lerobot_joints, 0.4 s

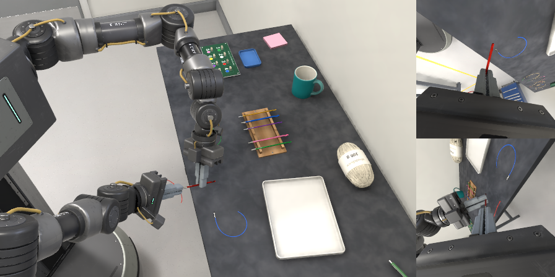R joints 103 -3 -134 103 3 -27 -166, 512 163 153, 35 74 -57, -3 -60 -80, 2. L joints 79 51 -87 101 -57 5 32, 544 237 104, 14 -49 -86, 93 -22 28, 3. Torso joints 798. Camera 857 -299 1081, -29 55 -78, 90 44 -3
{"right_j1.pos": 103.3, "right_j2.pos": -3.4, "right_j3.pos": -133.6, "right_j4.pos": 102.8, "right_j5.pos": 2.7, "right_j6.pos": -27.3, "right_j7.pos": -165.5, "right_grip.pos": 2, "left_j1.pos": 78.7, "left_j2.pos": 50.7, "left_j3.pos": -87.3, "left_j4.pos": 101.2, "left_j5.pos": -57.5, "left_j6.pos": 4.9, "left_j7.pos": 32.0, "left_grip.pos": 3, "t1.pos": 797.7}

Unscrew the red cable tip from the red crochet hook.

{"right_j1.pos": 103.1, "right_j2.pos": -3.5, "right_j3.pos": -133.6, "right_j4.pos": 102.9, "right_j5.pos": 2.6, "right_j6.pos": -27.9, "right_j7.pos": -165.3, "right_grip.pos": 26, "left_j1.pos": 78.7, "left_j2.pos": 50.7, "left_j3.pos": -87.4, "left_j4.pos": 101.1, "left_j5.pos": -57.6, "left_j6.pos": 4.7, "left_j7.pos": 32.0, "left_grip.pos": 0, "t1.pos": 797.7}
